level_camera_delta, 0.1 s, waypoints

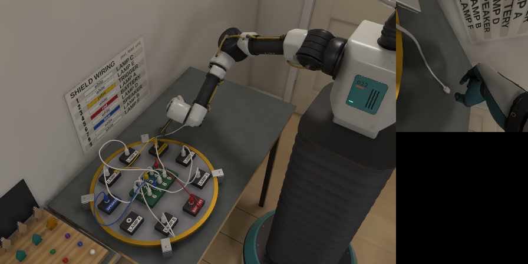R -58 1082 1128, 46 80 38, -64 0 77, 13, tips 15 27 124, 15 66 126, 6 44 75, -10 40 66, -22 39 59. Base. Camera 1142, 0 72 69, 100 0 0

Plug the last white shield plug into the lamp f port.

R509541502503500496499t500501500i500500500m500500500r500500500l500500499 B500500501
